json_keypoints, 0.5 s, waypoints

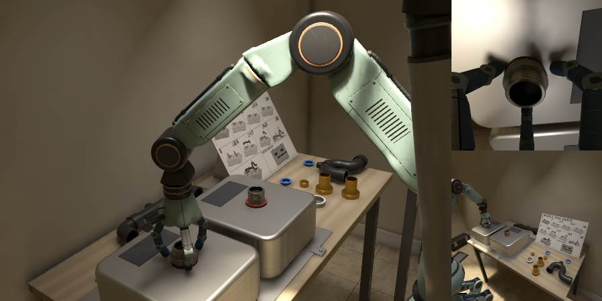R 431 234 145, 0 0 -100, 86 -52 0, 69, tips 0 -43 147, 37 21 147, -37 21 147. Base. Camera -203 742 725, 64 -66 -39, -73 -68 -5
{"arm": {"points": [430.3, 233.7, 265.3, 392.5, 256.7, 145.2, 468.8, 210.9, 145.4], "thumb": [0.0, -42.6, 146.5], "index": [36.8, 21.2, 146.9], "middle": [-36.5, 21.3, 146.6]}, "base": [0.0, 0.0, 0.000]}

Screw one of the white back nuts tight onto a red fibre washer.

{"arm": {"points": [432.1, 235.2, 265.6, 394.0, 213.0, 145.4, 470.5, 258.3, 145.7], "thumb": [0.0, -42.8, 146.5], "index": [36.6, 21.2, 147.0], "middle": [-36.1, 21.1, 147.0]}, "base": [0.1, 0.2, 0.000]}
